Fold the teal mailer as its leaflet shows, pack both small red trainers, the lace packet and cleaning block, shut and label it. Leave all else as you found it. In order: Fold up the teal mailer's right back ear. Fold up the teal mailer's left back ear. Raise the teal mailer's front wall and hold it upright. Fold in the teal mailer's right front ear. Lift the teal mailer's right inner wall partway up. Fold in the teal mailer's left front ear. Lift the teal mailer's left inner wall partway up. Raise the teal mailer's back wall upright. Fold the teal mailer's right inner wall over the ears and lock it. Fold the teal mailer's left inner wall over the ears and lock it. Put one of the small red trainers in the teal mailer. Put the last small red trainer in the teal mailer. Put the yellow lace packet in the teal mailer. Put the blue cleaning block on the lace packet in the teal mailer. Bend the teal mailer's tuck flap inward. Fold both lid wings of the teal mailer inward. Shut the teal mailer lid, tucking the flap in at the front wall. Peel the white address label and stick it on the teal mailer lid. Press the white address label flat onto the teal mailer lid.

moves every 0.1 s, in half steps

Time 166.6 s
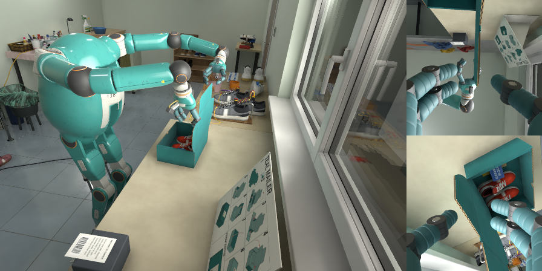C530 R496617468511591540419485557038t500472646i512527647m488527647e413572438 L520601550477542412597500475038t500528645i512473647m488473646e465568631

R534522497498488499500
hold
R501500498
hold
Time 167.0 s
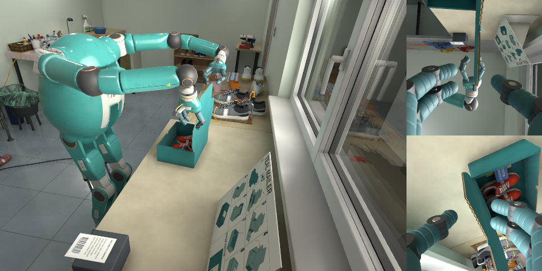C530 R499619468510591539417486554038t500472646i512527647m488527647e418573443 L520601550477542412597500475038t500528645i512473647m488473646e465568631

L500502497t500498500i500502500m500502500
L498510480500500497500t500495499i500504499m500503499
L497520461498500496500t500498500i500502500m500502500e504500485
Re498492499 L492522454t500496500i500504500m500504500e506502481
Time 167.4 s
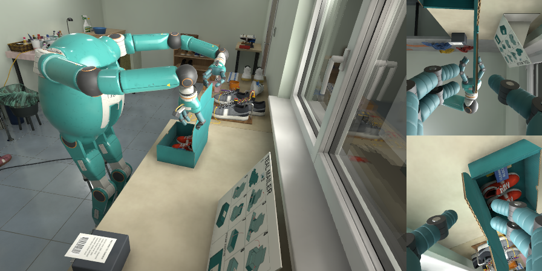C530 R499619468510591539417486554038t500472646i512527647m488527647e418574443 L519604545478542412597498475033t500525645i512475646m488476646e465569630

L492520459t500499500i500501500m500500501
L494510476t500491498i500506499m500506499
Lt500499500i500501500m500501500
Lt500492498i500506499m500507498
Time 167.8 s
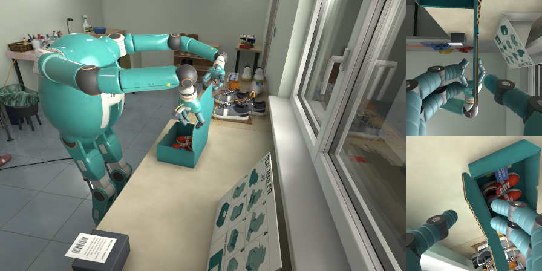C530 R499619468510592539417486554038t500472646i512527647m488527647e418573443 L518606541478542412597498475024t500520644i512479646m488479646e466570627

Lt500501502i500501501m500501501
L500500500501500498500t500498501i500503501m500503501
Lt500498501i500503501m500503501
Lt500496500i500505500m500505500
